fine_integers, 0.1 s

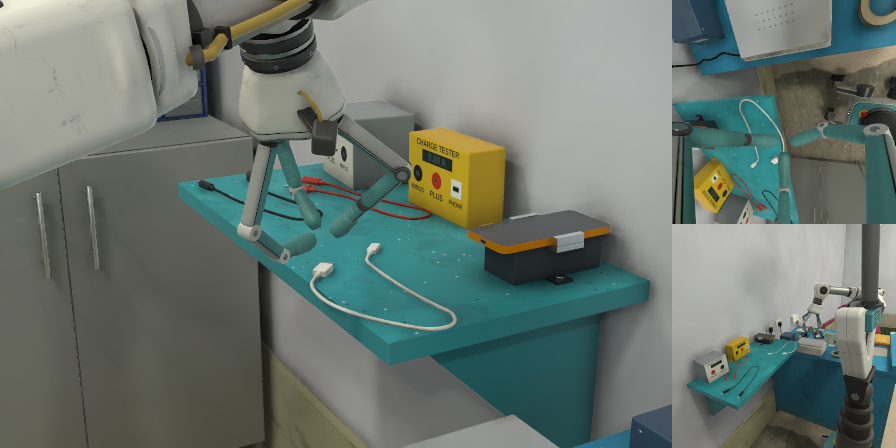R 420 -251 88, 25 28 -93, -87 48 -9, 18, tips 0 -15 167, 13 8 168, -13 8 168. Camera 190 -1012 375, 29 91 -31, 95 -31 -1
42046,-25074,8750,-14326,23756,1552,1761,0,-1519,16736,1302,759,16765,-1331,765,16764

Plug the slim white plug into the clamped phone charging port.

43879,-19934,9306,-17855,20334,381,1790,0,-1537,16813,1322,774,16778,-1351,781,16778
